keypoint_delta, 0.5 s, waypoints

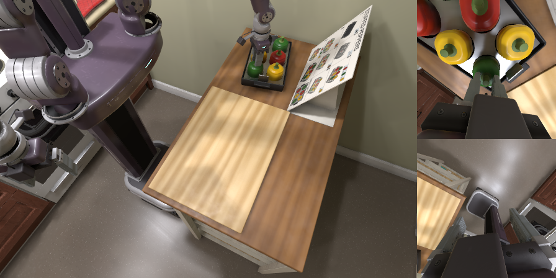R -417 530 218, 0 100 -1, -97 0 -26, 94. L 169 745 821, 0 100 0, 24 0 -97, 26. Base. Camera 846, -5 86 50, 100 6 0

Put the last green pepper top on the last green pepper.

R500500500500500500500500500 L495445488510500462491500539 B500500500
